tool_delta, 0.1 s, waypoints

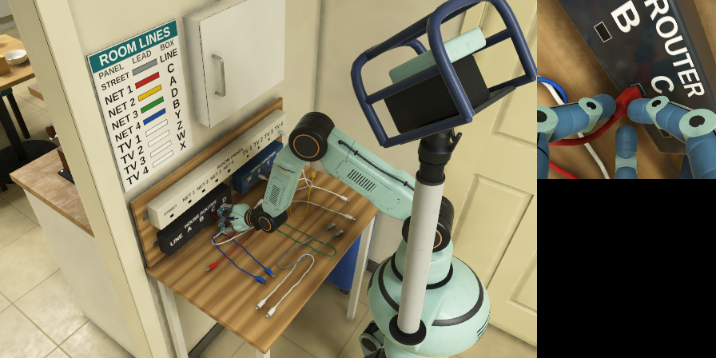R -169 1127 1131, -70 50 52, 32 -43 84, 15, tips 0 -19 146, 9 5 145, -16 9 146. Base. Camera 1200, 0 64 76, 100 1 0

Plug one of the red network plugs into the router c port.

R501498499499499501496t500506501i502502501m504498501 B500500500
